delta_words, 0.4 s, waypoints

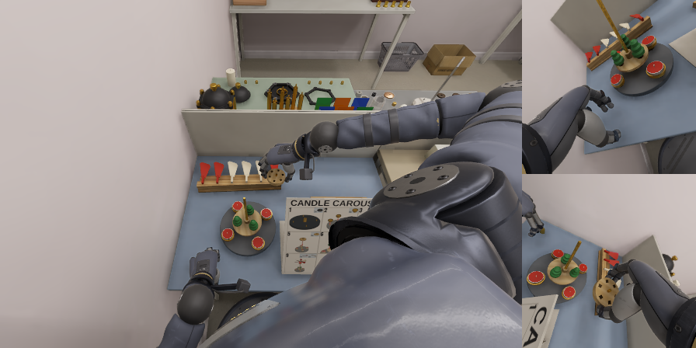R 49 576 390, 0 100 0, -94 0 34, 51, tips 15 14 124, 24 80 125, 6 80 125, -10 42 56, -22 41 51. L -140 726 145, 0 100 0, 18 0 -98, 44, tips 15 -17 125, 24 -76 126, 6 -76 125, -10 -40 66, -22 -39 59. Base. Head -35 55. Camera 1575, 0 82 57, 100 0 0

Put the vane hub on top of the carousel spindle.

R left 70 up 36 near 36 ccw 22 close 15t501517497i499491499m500491498r500500500l501499501 L open 1t500500500i500500500m500499500r500500499l500500500 B500500500 E501500
